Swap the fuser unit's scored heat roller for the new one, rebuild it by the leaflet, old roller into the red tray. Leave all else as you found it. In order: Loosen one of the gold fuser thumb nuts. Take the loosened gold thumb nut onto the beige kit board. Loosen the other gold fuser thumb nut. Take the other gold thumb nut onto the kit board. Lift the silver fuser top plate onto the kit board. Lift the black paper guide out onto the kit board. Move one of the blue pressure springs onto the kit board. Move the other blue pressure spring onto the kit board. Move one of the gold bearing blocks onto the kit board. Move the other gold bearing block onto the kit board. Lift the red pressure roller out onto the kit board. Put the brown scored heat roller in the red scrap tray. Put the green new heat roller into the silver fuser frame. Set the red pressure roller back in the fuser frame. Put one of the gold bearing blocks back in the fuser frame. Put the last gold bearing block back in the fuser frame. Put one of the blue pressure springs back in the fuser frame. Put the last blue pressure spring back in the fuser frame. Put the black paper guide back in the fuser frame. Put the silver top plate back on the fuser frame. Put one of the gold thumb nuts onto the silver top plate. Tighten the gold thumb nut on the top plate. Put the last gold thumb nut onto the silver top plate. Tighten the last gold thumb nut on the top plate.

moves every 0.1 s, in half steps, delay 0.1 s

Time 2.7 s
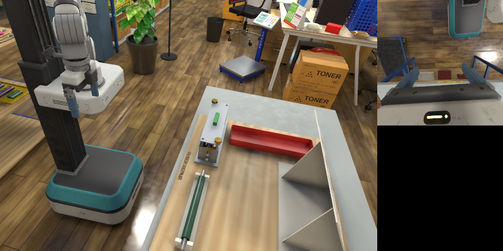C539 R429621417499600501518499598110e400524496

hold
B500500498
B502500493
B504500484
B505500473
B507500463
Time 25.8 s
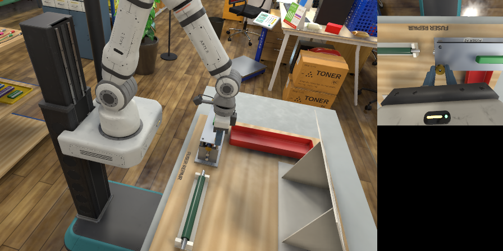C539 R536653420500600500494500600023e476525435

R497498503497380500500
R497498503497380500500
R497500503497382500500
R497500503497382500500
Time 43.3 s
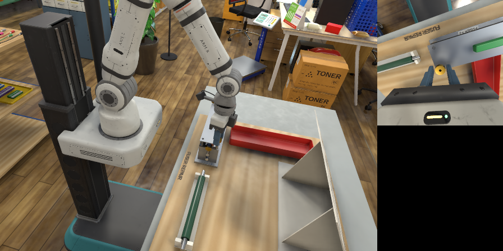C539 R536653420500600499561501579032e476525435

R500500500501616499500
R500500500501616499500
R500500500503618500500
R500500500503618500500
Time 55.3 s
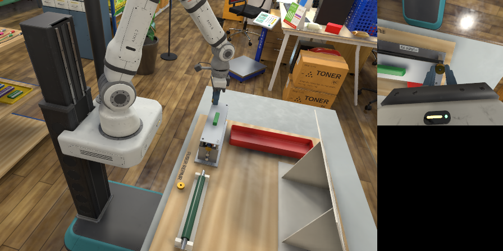C539 R539654482500600501475500597023e479527456

R498500496497382500500
R498500496499382499500
R498500496497382497500
R500500494497380497500
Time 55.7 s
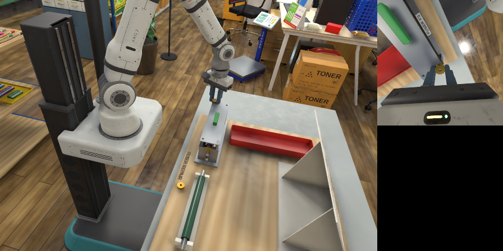C539 R538654482500600501410499544023e480527456

R500500494497380497500
R500500494497382497500
R501500496497382497500
R501500496497380497500
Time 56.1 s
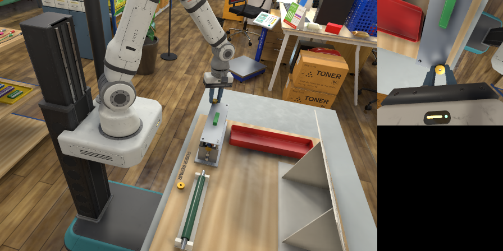C539 R538654482499600501404500471023e480527457

R501500496499380499500
R501500496499382499500
R503500497499382499500
R503500497500384497500
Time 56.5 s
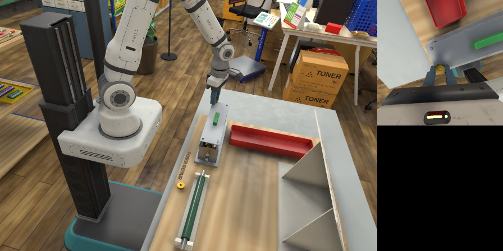C539 R538653482499600500469500405023e480527457

R503500497500420497500
R503500497500466497500
R503500497499492499500
hold
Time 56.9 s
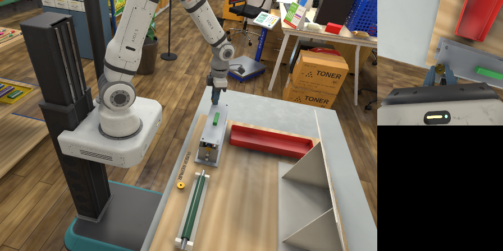C539 R538653481499600500515500401023e479527456

hold
R500500500500500500500
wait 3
R500500500500500500510
R500500500500500500509
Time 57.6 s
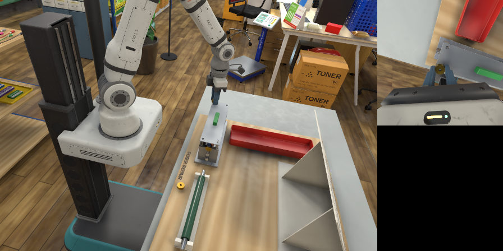C539 R538653481499600500516500401023e479527456

hold
hold
hold
R500500500499530499500
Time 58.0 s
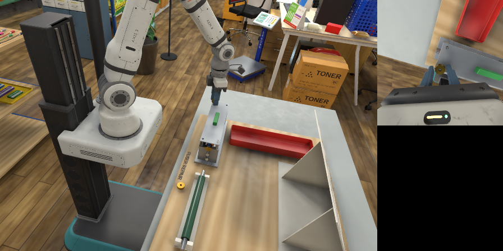C539 R538654481499600500516500401032e479527457

R500500500499572499500
R499498501500602500500
R499498501503614500500
R500500500503618500500
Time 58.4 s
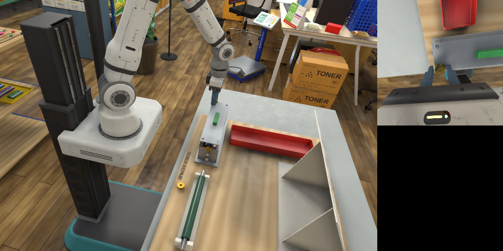C539 R538653482500600500463500407032e479527457

R500500500500618500500
R500500500500616500500
R501500501501616501500
R500500500501616501500
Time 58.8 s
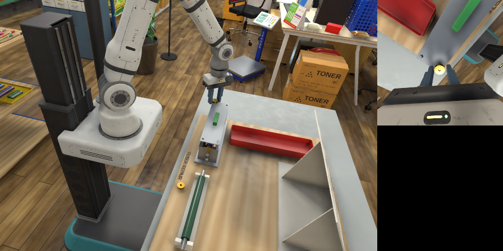C539 R538654482500600500406500466032e479527457

R500500500501618501500
R500500500500618500500
R500498500500616500500
R500500500501616501500
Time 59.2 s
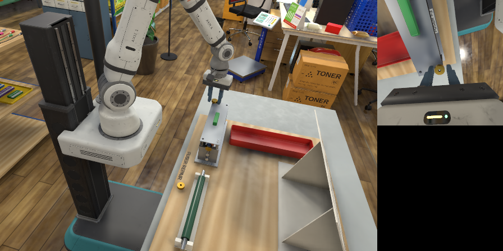C539 R538653482500600500418501557032e479527457

R500500500501616501500
R500500500501618501500
R500500500500618500500
R500500500500616500500
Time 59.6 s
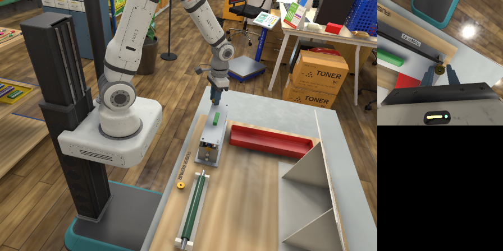C539 R538654482500600500488500599032e479527457

R500500500501616501500
R500498500503616500500
R499498499500618500500
R497500500500616500500
